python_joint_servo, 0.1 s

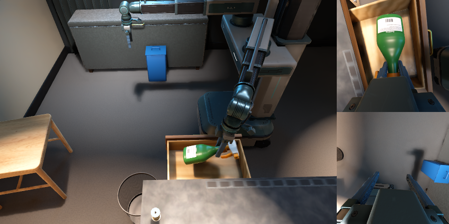R joints 0 154 189 0 -90 0, 794 -169 759, 0 0 -100, 0 -100 0, 80. L joints 66 91 98 7 -82 -72, 334 728 763, 18 8 -98, -8 -99 -10, 28. Torso joints 508. Camera 528 1228 1551, 1 -68 -73, -100 1 -2
right.servo_j([-0.001, 0.154, 0.189, 0.000, -1.572, 0.001])
right.gripper.move(0.080)
left.servo_j([1.150, 0.091, 0.098, 0.130, -1.424, -1.251])
left.gripper.move(0.028)
torso.move(0.508)

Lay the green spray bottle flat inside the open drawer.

left.servo_j([1.161, 0.096, 0.103, 0.181, -1.476, -1.194])
left.gripper.move(0.001)
